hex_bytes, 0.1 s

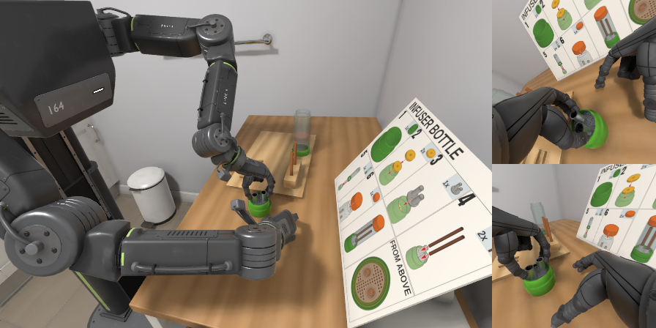R 22 434 398, -29 70 66, 92 0 40, 81, tips 13 -8 104, 20 86 105, 5 86 105, -8 34 55, -18 33 50. L 0 415 480, 0 100 0, -97 0 -26, 34, tips 13 -15 104, 20 -62 106, 5 -60 105, -9 -35 47, -18 -35 43. Base. Camera 471, -5 55 83, 100 8 0

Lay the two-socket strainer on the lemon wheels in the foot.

8008008008008008000008008008008008008008008008008008008008008008007FF7FE808800800800C3A7F781A8028027EB8027FB7E9803800800800800800800800800800
